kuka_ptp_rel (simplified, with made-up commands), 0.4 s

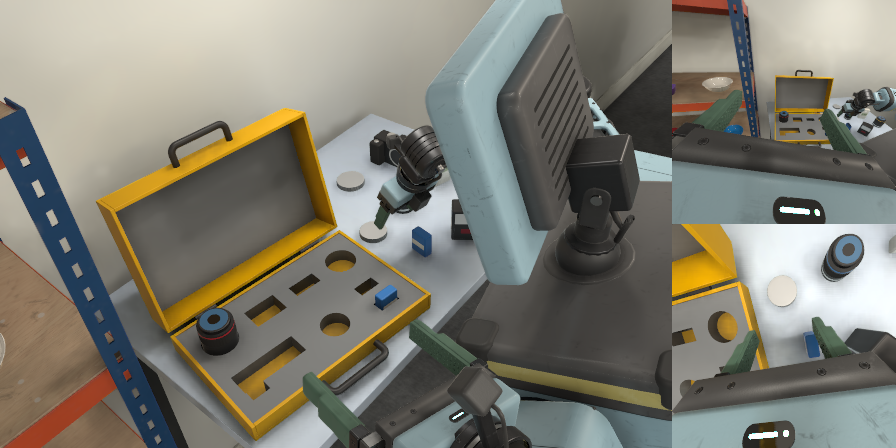R joints 105 63 -89 126 -113 89 84, 454 -304 108, 39 -15 -91, -36 -93 0, 75. L joints 74 81 44 143 116 -90 -140, 177 300 489, 91 -40 -9, -41 -90 -17, 110. Torso joints 489. Base. Camera -10 612 961, 42 -63 -65, -87 -49 -8

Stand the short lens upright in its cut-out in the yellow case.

R: PTP_REL {A1 -0.99, A2 7.33, A3 0.44, A4 -10.11, A5 1.01, A6 -6.54, A7 -15.41}
L: PTP_REL {A1 -0.16, A2 -0.27, A3 -0.08, A4 0.15, A5 -0.18, A6 -0.12, A7 0.02}
